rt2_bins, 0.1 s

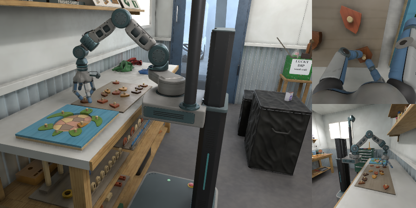R 577 -7 841, 0 0 -100, 69 73 0, 19, tips 0 -18 157, 124 0 139, 0 19 157, -124 0 138. Base. Camera -183 1101 1309, 26 -89 -36, -96 -29 3

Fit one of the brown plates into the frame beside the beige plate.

0 128 128 128 128 128 128 237 128 129 128 128 128 128 128 127 128 128 128 128 128 128 128
